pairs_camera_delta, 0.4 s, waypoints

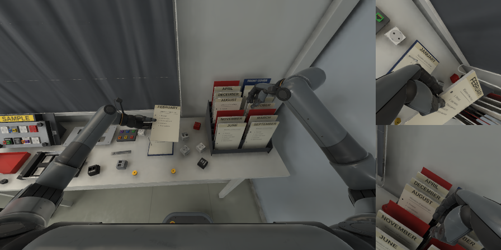R 308 -106 603, -18 59 79, -10 -81 58, 15, tips 17 31 124, 25 63 125, 6 63 124, -14 62 121. L -186 -25 692, 100 0 2, 2 -29 -96, 0, tips 16 -39 124, 24 -55 125, 6 -55 124, -13 -54 120. Base. Head 0 50. Camera 722, 0 -64 -77

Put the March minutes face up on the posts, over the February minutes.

R: position x=+98 y=+28 z=+21 rotation rx=+12.1 ry=+9.5 rz=-1.5 grip=+1 thumb thumb_x=+0 thumb_y=+0 thumb_z=+0 index index_x=+0 index_y=+0 index_z=+0 ring ring_x=+0 ring_y=+0 ring_z=+0 | L: position x=-53 y=+28 z=+47 rotation rx=-18.6 ry=+2.5 rz=-6.0 thumb thumb_x=+6 thumb_y=-33 thumb_z=-17 index index_x=-2 index_y=+19 index_z=-9 middle middle_x=+0 middle_y=+8 middle_z=-4 ring ring_x=+0 ring_y=+3 ring_z=-1
